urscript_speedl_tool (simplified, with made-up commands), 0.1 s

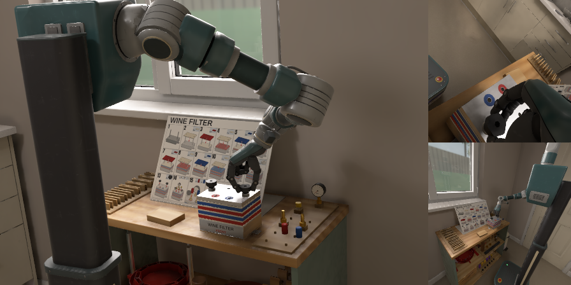R 46 564 1492, 1 100 -1, -99 1 17, 23, tips 13 24 124, 25 63 125, 6 62 123, -10 40 63, -21 39 57. Base. Camera 701, -2 27 96, 100 7 0

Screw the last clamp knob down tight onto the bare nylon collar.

speedl(in_tool([0.000, 0.000, 0.000, 0.00, 0.00, 0.00]), a=5)
rq_move(235)
set_thumb([0.001, 0.010, -0.006])
set_index([0.001, -0.015, -0.005])
set_middle([-0.001, -0.014, -0.001])
set_ring([0.000, 0.000, 0.000])
set_little([0.000, 0.000, 0.000])
set_base([0.000, 0.000, 0.00])
